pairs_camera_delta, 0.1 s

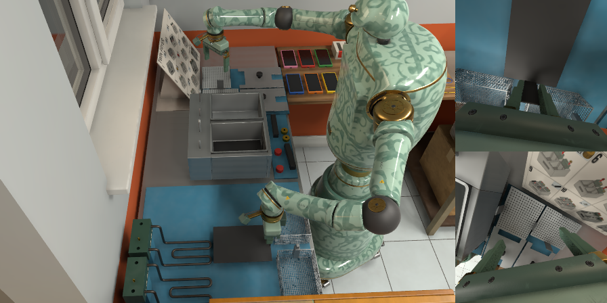R -48 -376 1714, 1 67 75, -68 -54 49, 110. L 131 267 1289, 1 67 75, -4 -75 67, 30. Base. Camera 1226, -1 -66 -75

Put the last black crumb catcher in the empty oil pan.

R: position x=+0 y=+0 z=+0 | L: position x=+0 y=-3 z=-3 rotation rx=+0.0 ry=-0.1 rz=+0.1 grip=-30
